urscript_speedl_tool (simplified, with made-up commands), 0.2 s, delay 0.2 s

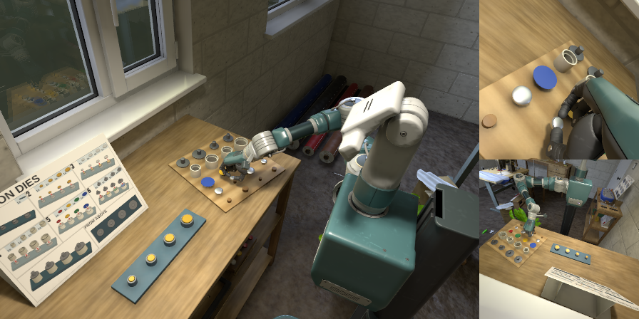R 24 846 880, 0 100 0, -88 0 47, 7, tips 18 31 107, 18 61 108, 7 45 63, -10 43 56, -22 42 51. Base. Camera 889, 4 65 76, 100 -6 0

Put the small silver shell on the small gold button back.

speedl(in_tool([0.235, 0.037, -0.015, 0.00, 0.00, -0.22]), a=5)
rq_move(255)
set_thumb([0.000, 0.000, 0.000])
set_index([0.000, 0.000, 0.000])
set_middle([0.000, 0.000, 0.000])
set_ring([0.000, 0.000, 0.000])
set_little([0.000, 0.000, 0.000])
set_base([0.000, 0.000, 0.00])
